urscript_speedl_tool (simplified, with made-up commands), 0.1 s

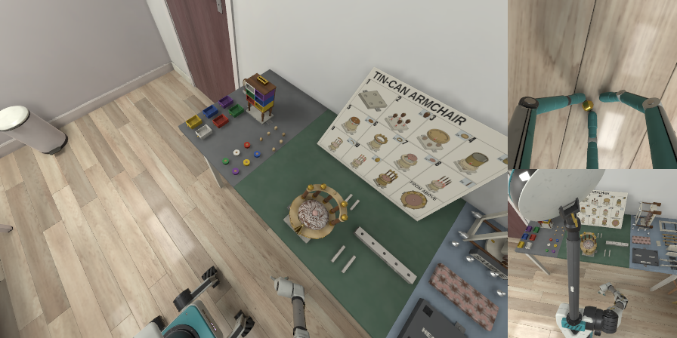R 154 1442 -132, 0 100 0, -89 0 -46, 26, tips 0 -19 199, 17 10 199, -18 10 200. Base. Camera 1454, -1 89 45, 100 1 0

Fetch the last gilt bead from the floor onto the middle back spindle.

speedl(in_tool([0.000, 0.000, 0.000, 0.00, 0.00, 0.00]), a=5)
rq_move(228)
set_thumb([0.000, 0.025, 0.000])
set_index([-0.019, -0.011, 0.000])
set_middle([0.008, -0.013, 0.001])
set_base([0.000, 0.000, 0.00])
